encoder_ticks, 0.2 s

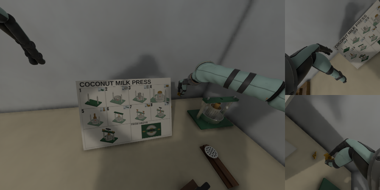R joints 105 83 -82 88 101 -68 56, 657 -356 150, 1 1 -100, 100 -6 1, 7, tips 13 23 104, 14 47 105, 5 38 53. L joints 157 77 -84 111 147 -116 107, 426 146 391, 0 0 -100, -100 0 0, 81, tips 13 10 103, 18 -89 104, 3 -90 105. Torso joints 132. Base. Camera 237 -20 454, 80 -20 -57, -20 -98 6
3241,2995,1116,3052,3201,1271,2690,7,13,23,104,14,47,105,5,38,53,3833,2919,1088,3314,3717,728,3266,81,13,10,103,18,-89,104,3,-90,105,132,0,0,2048

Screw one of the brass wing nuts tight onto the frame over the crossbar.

3269,3015,1099,3088,3174,1202,2836,0,14,32,102,15,37,102,5,38,53,3833,2919,1088,3314,3717,728,3266,81,13,10,103,18,-89,104,3,-90,105,132,0,0,2048
